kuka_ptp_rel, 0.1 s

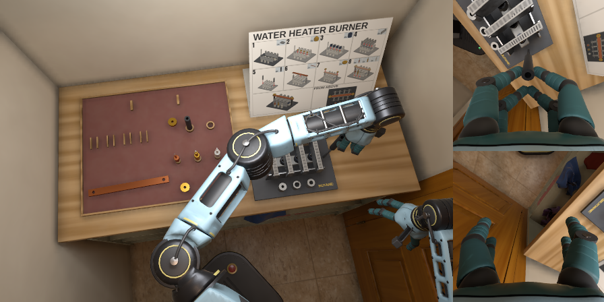R joints 77 18 -71 72 -106 100 141, 547 -78 135, 0 0 -100, 0 100 0, 112, tips 19 -66 131, 19 66 131, -19 66 131, -19 -66 131. L joints 86 19 -70 52 75 -103 -124, 608 169 190, -1 1 -100, 91 42 -1, 13, tips 18 14 131, 19 -15 130, -19 -7 130, -19 5 130. Torso joints 713. Base. Camera 150 175 1077, 21 22 -95, 73 -68 0

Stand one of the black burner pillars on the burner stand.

L: PTP_REL {A1 -0.66, A2 0.17, A3 -0.15, A4 0.32, A5 -0.17, A6 0.60, A7 0.11}
L: GRIP(0.0)
